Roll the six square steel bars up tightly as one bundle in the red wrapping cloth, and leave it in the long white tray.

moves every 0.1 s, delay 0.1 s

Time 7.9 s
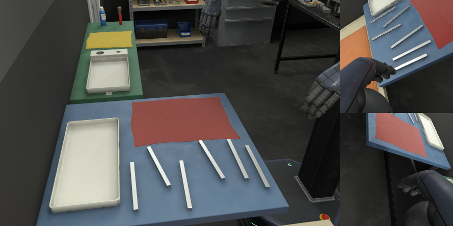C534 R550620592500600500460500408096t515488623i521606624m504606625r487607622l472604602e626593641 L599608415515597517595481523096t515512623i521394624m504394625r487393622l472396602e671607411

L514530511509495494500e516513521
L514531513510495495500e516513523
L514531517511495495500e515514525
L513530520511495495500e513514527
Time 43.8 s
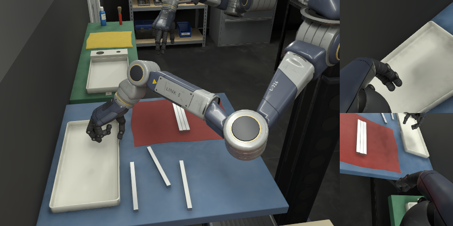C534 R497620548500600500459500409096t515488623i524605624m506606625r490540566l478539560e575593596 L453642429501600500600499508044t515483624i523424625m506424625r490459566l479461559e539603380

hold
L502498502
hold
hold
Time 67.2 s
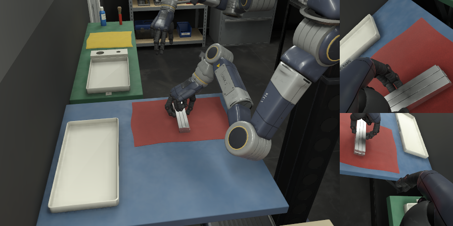C534 R496620547500600500459500409096t515488623i524605624m506606625r490540566l478539560e573593595 L508651473500600500599500511034t515476624i524428625m506427625r489457556l478458551e548627403

Lt500504500i500496500m500496500
Lt500506500i500496500m500496500r500502504l501502503
Li500498500m500499500r500501503l500501503
Lr500502507l500501504
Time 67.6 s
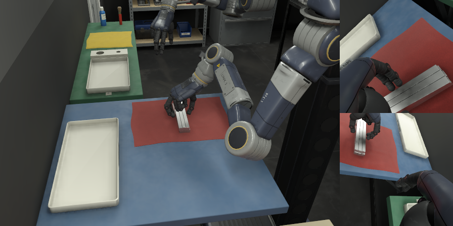C534 R496620547500600500459500409096t515488623i524605624m506606625r490540566l478539560e573593595 L508650473500600500599500511041t515480624i524424625m506424625r490457556l478458551e548627403

Lr500500504l500501502
Lr500500504l501502504
Lr500500502
Lr500500502l501501504
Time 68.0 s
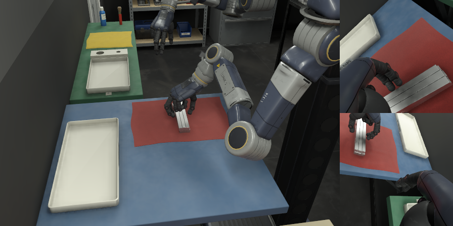C534 R496620547500600500459500409096t515488623i524605624m506606625r490540566l478539560e573593595 L508651473500600500599500511044t515483624i524424625m506424625r490459563l478461556e548627403

R501500498t500504501i500493501m500496500 L501498500r500500502l501500502
R498502493500498500500t500512501i500485501m500488500 L501489500r500500502
R495505486500497500500t500511501i500486501m500488500 L500480498501502500500r500501501e489492500
R492509479500495500500t500513500i500489500m500488500 L494477493500508500500
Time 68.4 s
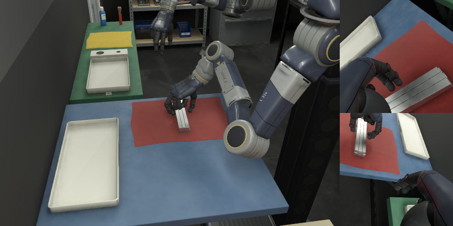C534 R495621545500600500460500408086t515495624i524594626m506599625r490540566l478539560e572593595 L508647473500600500599500511044t515483624i524424625m506424625r490459565l479461559e547627404

R489512472500493500500t500512500i500489500m500488500 L487478488500517501500
R486515465500492500500t500513500i500489500m500488500 L481488482500526500500
R484517460500490501500t500513500i500489500m500488500e465503489 L476499478500532500500
R482519457500489501500t500505500i500495500m500495500 L474505477500535500500
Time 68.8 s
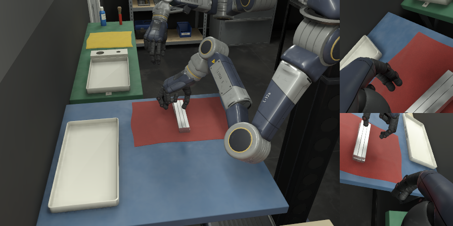C534 R490626535501600500469500405061t515508624i524583626m506586625r490540566l478539560e561595592 L503641468500600500599500487044t515483624i524424625m506424625r490460566l479461559e545622395

R482519456500489501500t500503500i500497500m500495500 L474506477500536500500e511481461
R482519457500490501500t500503500m500496500 L473506477501536500500e504477466
R482520457500490500500t500504500i500497500m500497500 L473506477501535500500
R482519457500490500500t501518497i499490498m500491498r500501498l501500498 L473505477501535500500
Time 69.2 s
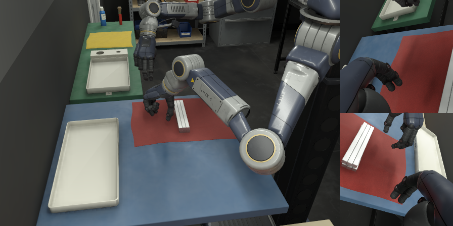C534 R480636514500600500487500401046t515515624i524577626m506577625r490540566l478539560e544597585 L489644458500600499574499433044t515483624i524424625m506424625r490460566l479461559e549615378

R483518459500490501500t500504499i500497499m500497499r500501500l501500500e465501471 L473505477501535501500
R485516465500491501500t500498500i500502500m500501500r500500501e471499473 L475504479501532501500
R488513471500492501500l500500501 L479503482501528501500
R492509477499494501500i500504501 L485502487500522501500
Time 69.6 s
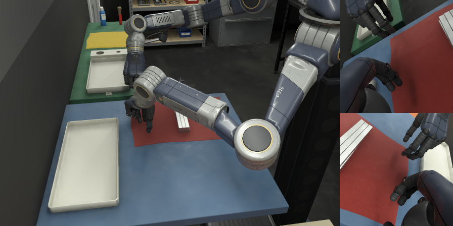C534 R472644497500600501502501400038t515521624i524574625m506575625r490540566l479539560e528597573 L477646448500600500533500406044t515483624i524424625m506424625r490460566l479461559e544606374

R495506484499496501500 L490502492500516500500
R498503492 L496501496500508500500
hold
R501499500
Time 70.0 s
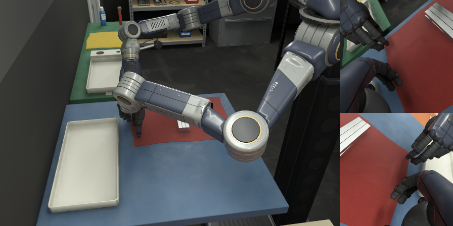C534 R469647491500600500507500400043t515518624i524576626m506577625r490540566l479539560e523598566 L473647445500600500514500401044t515483624i524424625m506424625r490460566l479461559e538603378

L501499500
R501501500 L501501500
R501507500 L501507500
R501514500 L502514500
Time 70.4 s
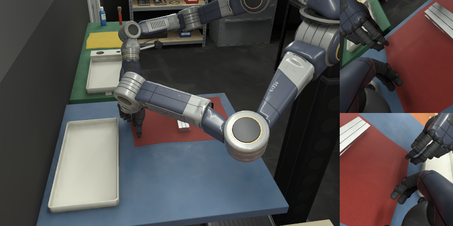C534 R469647491500600500507500400043t515518624i524576626m506577625r490540566l479539560e523598566 L473647445500600500514500401044t515483624i524424625m506424625r490460566l479461559e538603378

R501517500 L502517501
R501516501 L502516501
R501510500 L502510500
Rt500505500i500495500m500496500 L501503500t500496500i500504500m500504500
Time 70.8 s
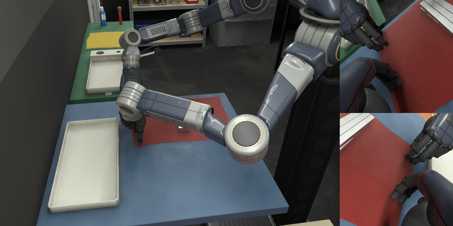C534 R469654491500600499507499400044t515518624i524576626m506576625r490540566l479539560e524602565 L473654446500600500514500401044t515483624i524424625m506424625r490460566l479461559e539606379

R501504499 L501502501i500505500
R502504498i500495500m500496500 L501502502m500504500
R502504498t500504500i500494499m500496500 L501502502t500496500i500505500m500504500
R503504498t500504500i500494499m500496500e498498499 L502502503i500505500m500504500
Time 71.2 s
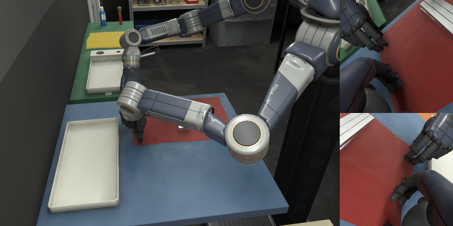C534 R469654490499600499506499400037t515521624i523573626m506573625r490540566l479539560e524602564 L474654446500600500514500401039t515481624i524427625m506428625r490460566l479461559e539606379

R503504497i500494500m500496500 L502502503m500504500
R503504497m500496500 L502503503t500496500i500505500m500504500
R503504497t501504500i500496500m500496500 L502502503i500504500m500504500
R504504497t501504500i500495500m500496500 L502502503i500504500m500504500
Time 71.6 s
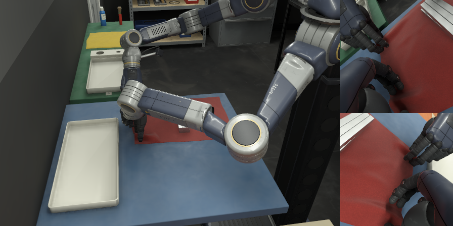C534 R470654489499600500506500400029t514522624i523566625m506568625r490540566l479539560e524601564 L474654448499600500514500401031t514478624i524433625m506433625r490460566l479461559e539606380

R504504496t501504500m500496500 L502503503t501496500i500505500m500504500
R503504496t501505500i500496500m500496500 L502503504m500504500
R503504497t501505500i500496500m500496500 L503503504500501500500t501496500i500504500m500504500
R503504497t501505500i500496500m500496500 L503503504t501495500i500504500m500504500
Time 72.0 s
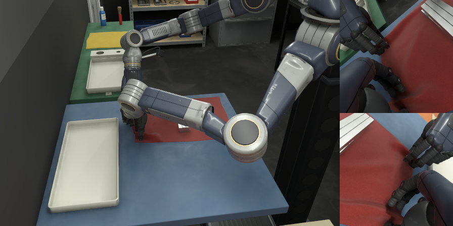C534 R470654488499600500507500400022t514524624i523561625m506563625r490540566l479539560e524601564 L474654449499600500514500401024t514477624i524438625m506438625r490460566l479461559e539606380

R503504497t501505500i500496500m500496500 L502503504i500504500m500504500
R504504497t501506500i500496500m500496500 L502503504t501494500i500504500m500504500
R504504496t501506500i500496500m500496500 L502503504t501494500i500504500m500504500
R503504497t501506500i500496500m500496500 L503503504t501494500i500504500m500504500
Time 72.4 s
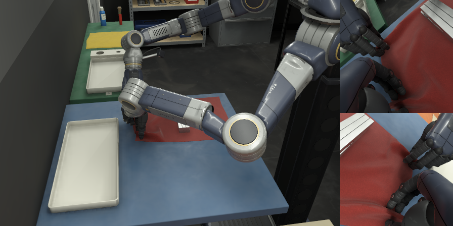C534 R471654487499600500507500400013t514528624i523556625m506558625r490540566l479539560e523601564 L475654450499600500514500401017t514474624i524443625m506443625r490460566l479461559e538606381

R502504498t501506500i500496500m500496500 Lt501493500i500504500m500505500e499499499
R502504499t501506500i500496500m500496500 Lt501492500i500505500m500505500
Rt501506500i500495500m500495500 Lt502491499i500505500m500505500
R502503500t501506500i500495499m500495500 L501503501t501490499i500505500m500505500
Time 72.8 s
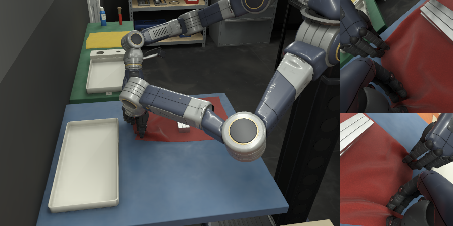C534 R471653486499600500507500400004t514533625i523552625m506553625r490540566l479539560e523601563 L475654451499600500514500401009t514472625i524448625m506448625r490460566l479461559e538606380

R503499500t501507500m500495500 L503499501t501490499i500505499m500505500
R505495500t501507500i500497499m500496500 L505494501
R508488501t501508499 L507487501t501494500
R510484501500500500500t502509497i499497499m500496498 L509484501t501492499
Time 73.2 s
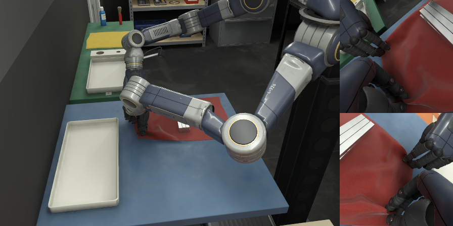C534 R472653486500600500507500400000t514537626i524550625m506550626r490540566l479539560e524602564 L476653451500600500513500401000t514465625i525452625m507451626r490460566l479461559e538606380

R507489501t503520493i497492497m499490495r500500497l500500498 L508489500
Rt504529487i495487494m498486491l501500497 Lt501491497i498504498m499505497
Rt504532485i495486493m498484490r500500497 Lt502480492i496509496m498511494r500500498l500500498
Ri496485493r500500497l501501497 Lt503470487i494513494m498515491r500500497
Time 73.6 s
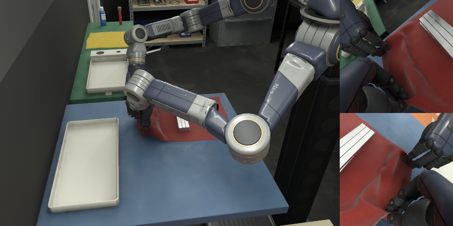C534 R475649486500600500507500400000t514539625i522550625m507549626r490540564l479539558e525600566 L478649451499600500514500401000t515463625i525452625m507451627r490460566l479461559e539605378

Rm497485491r500500497 Lt504468485i494514493m498516490l501500497
Rl500500498 Lt504469486i494513494m500515491r500500497
Rr500500497l500500498 Lr500500497l501499497
R502499500l500500498 L501499500
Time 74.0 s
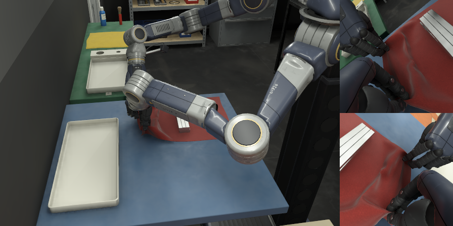C534 R475649486500600500507500400000t514539625i521550626m507549626r490540561l479540555e524600566 L478649451500600500513500401000t515460625i525452625m507451626r490460562l479461556e539605378

R506494501r500501497l500501498 L505494501i494515493r500500497l500500498
R512487502l500501498e502494507 L512487502r500499497l500500498
R521481503r500501498l500501498e505493512 L522481502l500500498
R529479503r500501498e510495516 L531479503r500499498l500499498
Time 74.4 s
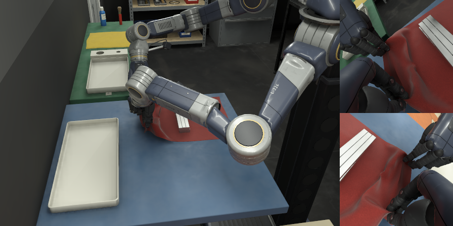C534 R478645487500600500507500400000t514539625i521550626m507549626r490541558l478541553e525599568 L481645452499600500514500401000t515460625i525452625m507451626r490460559l479460553e540605377

R536482504l500501499e514499517 L538482505r500499498
R541487505r500501499l500501499e518501517 L541487505l500499499
R543491505r499502499e520504516 L543492505r500499499l500499499
R543495505e522505515 L544495505r500499499
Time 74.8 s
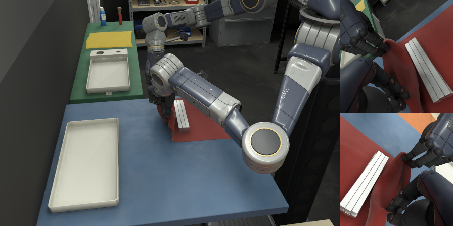C534 R494638488499600500507500400000t514539625i521550626m507549626r490542556l478542551e532599575 L498638453499600500514500401000t515460625i526452625m507451626r490458557l478459551e547606372

R543502506e524507514 L544501505
R542508505e525509512 L541507505r500499499l500499500
R533513504 L533514504
R523517503 L523518503e519509499
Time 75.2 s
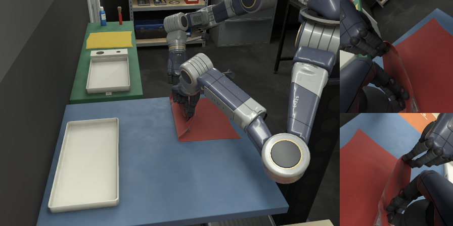C534 R510639490499600500507500400000t514539625i521550626m507549626r490543556l478542551e543602581 L514639455499600500514500401000t515460625i526452625m507451626r490458556l478459551e557610368

R513521501 L514521502e515507500
R507524500 L507523501
R504523501 L504523501
R504520501 L503521500
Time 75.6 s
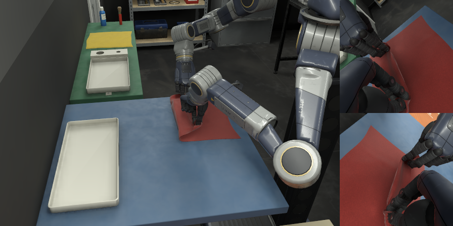C534 R517649490500600500507500400000t514539625i521550626m507549626r490543556l478542551e551606582 L521649456500600500514500401000t515460625i526452625m507451626r490457556l478458551e565615368

R503513502t503525489i499488495m498489493r500499502l501499501 L503513498t503476490i495509496m498511493r500500501l501501501
R501505504t502514495i501494497m499495496r501497503l501498505 L503505495t501486495i497504498m499505496r500503503l501503503
R500503507t501496499i502511501m499510499r500498508 L503503493t500504499i498490500m499490498r500502506l501502507
R500503510t500494500i501510500m499508500r500498508l501498507 L502503491t500506500i499490500m499492499r500502509l500501505
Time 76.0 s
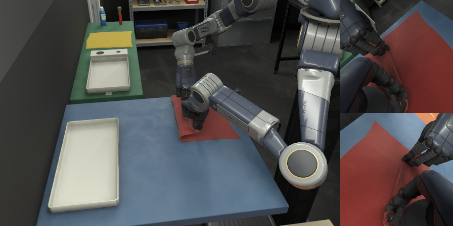C534 R518653491499600499507499400000t515540625i524551626m508551626r490541558l478540553e554608582 L522653455499600501513501401000t515460624i525450626m508449626r490459558l479460553e568616368

R499503511t500491500i499511499m499510499l500499504 L502503490t500508500i498489499m499490499l500501503
R499502510i500504499m499504500r500500502 L502501491t500505501i499494500m499495500l500500502
R499502510t500487500i500508500m498510499r500500502l500500501 L502501491t500512500i499489500m498489500
R499501510t500477499i500514500m498517499 L501500492t500517500i499481499m498481499l500500502
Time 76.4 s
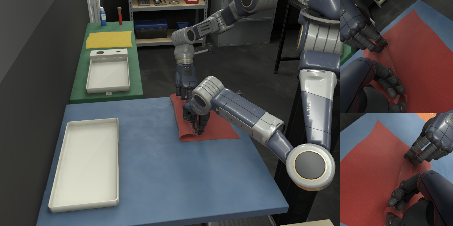C534 R518653494500600499507499400014t515534624i524562625m506564625r490540565l478539559e556607584 L523654452499600501513501401014t515466624i523439625m506436625r490460566l478461558e571616367

R499498508t500472498i500517500m498521498r500500501 L501497493t500519500i500481500m499478498
R500494505t500484499m499518498 L501494495t500512500i501489500m499481498
R501494502t500497501m501508500 L501494498m501493500
Rt500505501m502497501 Lm502504502
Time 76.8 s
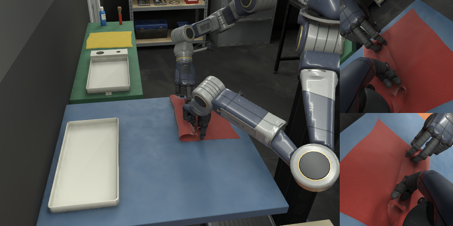C534 R517652497500600500507500400059t515508623i524578625m504586623r490540566l479539559e558606585 L522652449500600500513500401053t515485624i523420625m504413623r490460566l478461559e573615365

Rt500505501m502493502 Lm502508502
Rm501494501 L501499500
R501498500
R501491500 L501492500
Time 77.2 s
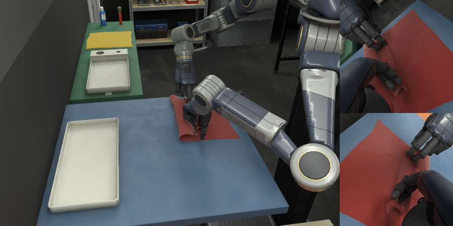C534 R517652497500600500507500400051t515514624i524579625m506581625r490540566l479539559e558606585 L523652449500600500513500401051t515486624i524420625m506420625r490460566l478461559e572615365

R503483500t500502500i500498500m500498500 L503483500t500498500i500502500m500502500
R518485501i500499500m500499500e506493507 L517484503t500495500
R536492502t501511499i499495500m500495499r500501498l500500499e522495510 L535491506t500499500
R546498504t500501500i500500501m500500501r500501500l500500501e533497510 L545498507t501493499i499504500m500504499
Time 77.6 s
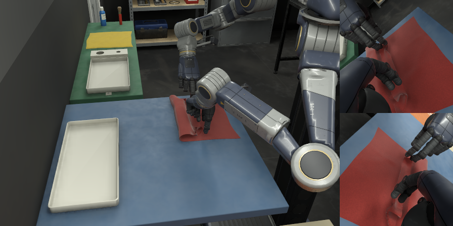C534 R522647498500600500507500400048t515515624i524578625m506579625r490540566l479539559e558604587 L527647450500600500513500401046t515483624i524422625m506422625r490460566l478461559e572614364

R549500504t500510499i499494500m500495500r500500499l500500499 L547501508t500501500i500501500m500501500
R540501503t499497501i501500500m500500501r500500501l501500501 L539501507t501493499i500503500m500503499r500500499
R528502502m500499500 L528501505t500502501i500499501m500500501r499500500
R515502501i500502500r500500501 L515501502
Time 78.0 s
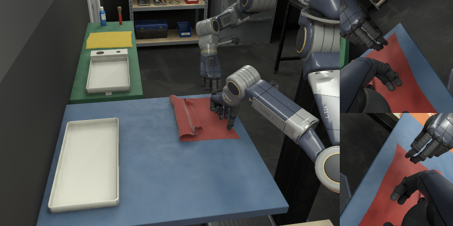C534 R541646499499600500506500400039t515521624i524574625m506576625r490540565l479539559e574602590 L546647453499600500514500401040t515479624i524425625m506424625r490460566l478461559e584614363

Ri500501500 Li500499500r500500501
R501500500 L501500500t500502500
hold
L501501500
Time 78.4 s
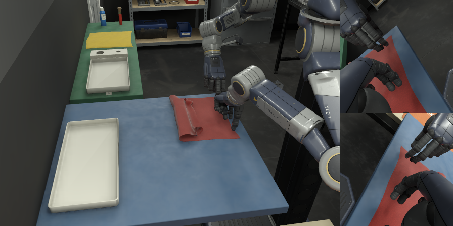C534 R543647499500600500507500400043t515518625i524576625m506576625r490540566l479539560e577601591 L548647453500600500513500401044t515482625i524424625m506424626r490460566l478461559e587613362

R501506500 L501507500
R500513500 L500514500
R499517499 L500517501
R499517499 L500517501
